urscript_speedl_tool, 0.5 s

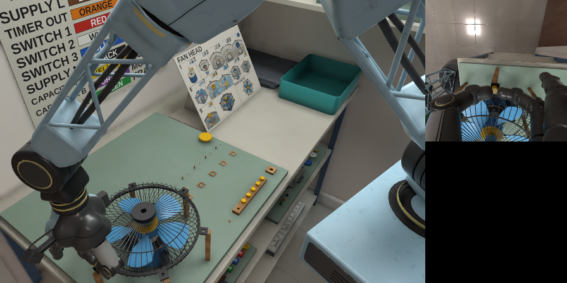R -222 619 370, 7 100 -5, -81 9 58, 7, tips 0 -18 158, 30 97 176, 0 12 160, -30 95 176. Base. Camera 763, 1 63 78, 100 -2 0

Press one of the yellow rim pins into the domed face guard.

speedl(in_tool([0.002, 0.000, 0.001, 0.00, 0.00, 0.00]), a=5)
rq_move(213)
set_thumb([0.000, -0.017, 0.000])
set_index([0.000, 0.043, -0.028])
set_middle([0.000, 0.019, 0.001])
set_ring([0.000, 0.038, -0.021])
set_base([0.000, 0.000, 0.000])
